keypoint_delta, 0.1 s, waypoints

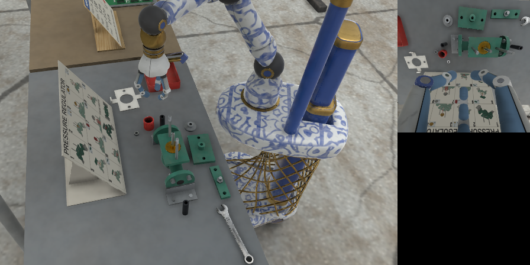R -86 771 825, 0 100 -1, -22 -1 -97, 33, tips 0 -24 147, 21 12 146, -22 12 147. Base. Camera 1063, 5 76 65, 100 -7 0

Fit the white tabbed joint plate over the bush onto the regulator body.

R449496559500499499501500508t500500500i500500500m501499500 B500500500
